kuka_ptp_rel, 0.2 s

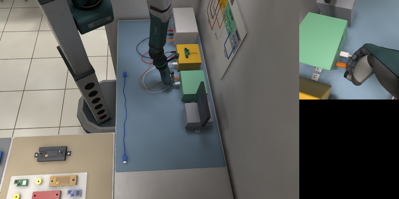R joints 60 68 114 -25 84, 319 -373 36, 64 9 -76, -53 -67 -52, 0, tips 15 38 106, 19 53 110, 7 45 63. Torso joints 847. Base. Camera -171 -873 1076, 26 39 -88, 85 -53 1

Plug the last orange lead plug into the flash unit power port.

PTP_REL {A1 -0.35, A2 0.42, A3 0.24, A4 -1.52, A5 4.27}
GRIP(0.5)
